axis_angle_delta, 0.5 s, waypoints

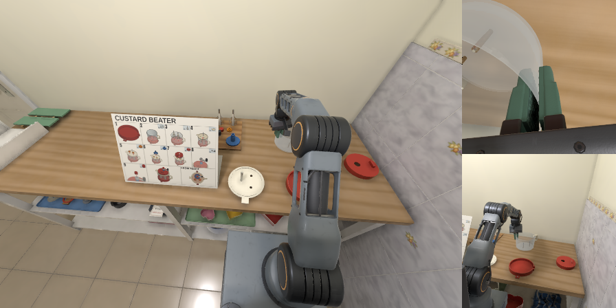R 618 -15 98, 1 -7 -100, -26 96 -7, 5. Base. Camera 18 173 627, 65 5 -76, 8 -100 0

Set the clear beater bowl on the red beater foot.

position: -11.1 -2.6 4.3; rotation: 0.00 -0.01 -1.00 25.6; gripper: 0.0
